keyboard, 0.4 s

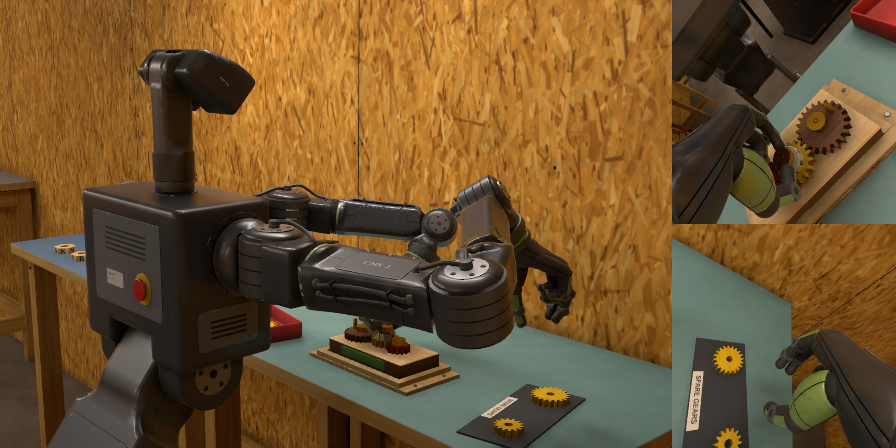R 315 412 1320, 4 100 2, 93 -4 38, 42, tips 16 19 124, 24 75 125, 7 75 125, -10 40 66, -21 39 60. L 96 527 1583, 1 100 -2, 90 0 43, 10, tips 18 -29 106, 17 -64 108, 6 -45 63, -10 -43 56, -22 -42 51. Base. Camera 1453, 0 20 98, 100 0 0

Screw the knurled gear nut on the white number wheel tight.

L> r1 x1 thumb 0 6 2 index -1 -9 3 little -1 -1 0
